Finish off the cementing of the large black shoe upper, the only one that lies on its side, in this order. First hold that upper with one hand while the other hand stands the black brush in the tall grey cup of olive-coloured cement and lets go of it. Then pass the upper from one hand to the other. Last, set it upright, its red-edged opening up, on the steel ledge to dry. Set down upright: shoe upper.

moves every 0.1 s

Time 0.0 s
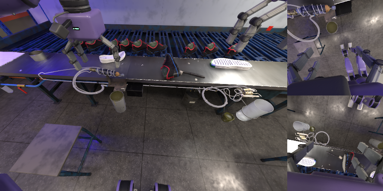C550 R587534324500600500400500508128e625496253 L458555331500600500600500492128e386506288

R500500500500500500460
R499502502500504500460 L509502505500499499500
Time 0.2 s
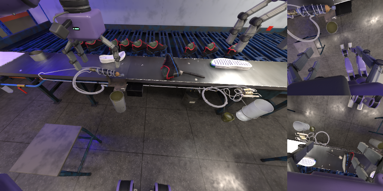C550 R587534324500600500400500509128e625496253 L458555331500600500600500492128e386506288

R499504506500509500460 L522506513500498498500
R499506510500514500460 L533510520500498498500
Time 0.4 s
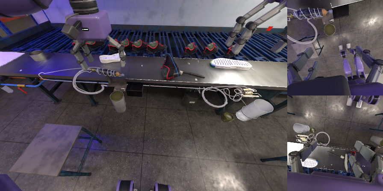C550 R587535326500600500401500515114e625496254 L463556334502600500600498493128e390507292

R499507512500517500460 L539512524500497497500
R498508511500518500467 L542512525501497496500
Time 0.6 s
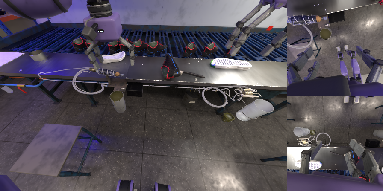C551 R586537329500600500405500531082e624495255 L473559340504600499600496496128e396509298

R497507511500518500500 L542512524501497496500e531506525
R498507511500518500500 L543512524501497496500e531504522
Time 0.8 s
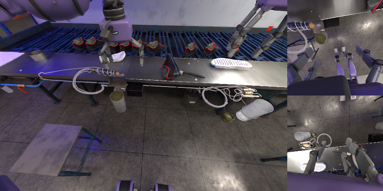C550 R586539331500600500410500544062e623495258 L483562345507600500600493498128e403510304

R498508511500517500500 L543511525501497496500e533505521
R498508511501517500500 L543512526501496496500
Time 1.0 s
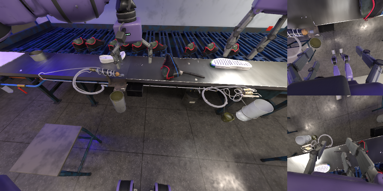C550 R585541334500600500417500556062e622495259 L492564351510600500600490501128e411511309

R498507512501518500500 L543512526501496495500
R497507511500518500500 L543512525501497495500
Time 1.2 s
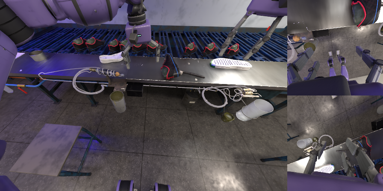C550 R585542336500600500426500567062e621495261 L502567357513599500599487504128e419514314

R497507511500518500500 L542512525501497496500
R498507511500518500500e494496507 L542512525501497496500
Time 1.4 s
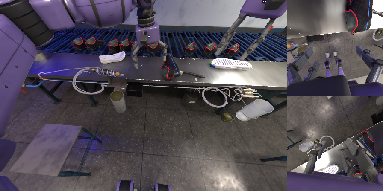C550 R584544339500600500436500577062e620495263 L511570362515599500599485506128e428516317

R498507511500517500500 L543512525501497495500
R497507512501517500500 L543512525501497496500
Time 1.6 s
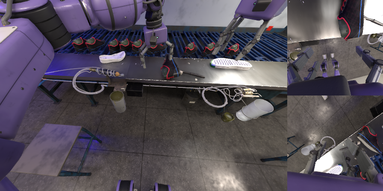C550 R584545341500600500447500585062e619494265 L521572368519598500598481508128e438518319

R498508512501518500500 L543512526501496496500
R499508511500518500500 L540511524501496496500
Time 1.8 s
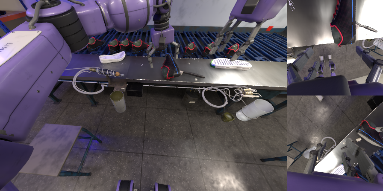C550 R583547343500600500457500590062e617494267 L528574372520598500597480510128e448521321

R498507511500518500500 L535509521501497496500
R496507511501518500500 L524506514
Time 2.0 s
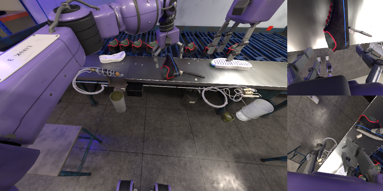C551 R583549347500600500473500596062e616494269 L537577377523597501596477513128e458523321

R497507511501517500500
R498507511500517500500e493498508 L501500502
